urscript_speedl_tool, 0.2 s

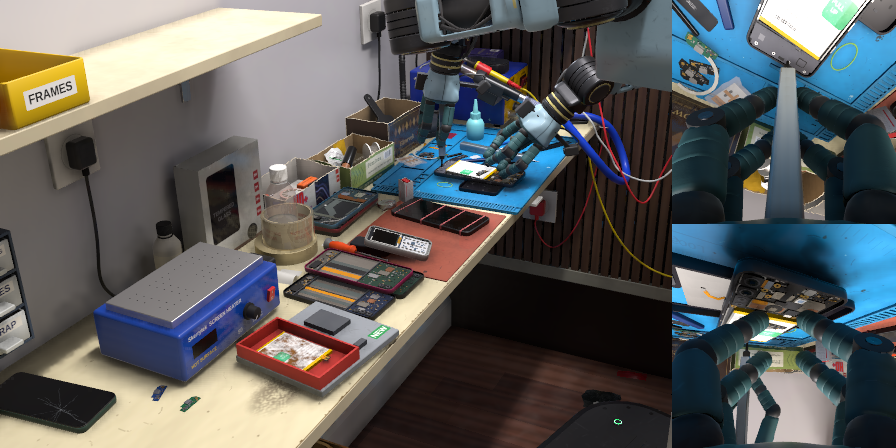R 273 601 1541, -71 70 6, -7 1 -100, 20, tips 18 -19 131, 19 17 131, -19 18 131, -19 -18 131. L 155 565 1604, -19 98 3, -2 3 -100, 7, tips 18 13 131, 19 -10 131, -19 -4 129, -19 6 130. Base. Camera 645, -2 42 91, 100 5 0

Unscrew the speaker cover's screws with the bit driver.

speedl(in_tool([0.000, 0.000, 0.000, 0.00, 0.00, 0.00]), a=5) # right
rq_move(197) # right
set_thumb([0.000, 0.000, 0.000]) # right
set_index([0.000, 0.000, 0.000]) # right
set_middle([0.000, 0.000, 0.000]) # right
set_ring([0.000, 0.000, 0.000]) # right
speedl(in_tool([0.002, 0.005, -0.003, 0.00, 0.00, 0.00]), a=5) # left
rq_move(255) # left
set_thumb([0.000, 0.000, 0.000]) # left
set_index([0.000, 0.000, 0.000]) # left
set_middle([0.000, 0.000, 0.000]) # left
set_ring([0.000, 0.000, 0.000]) # left
set_base([0.000, 0.000, 0.00])
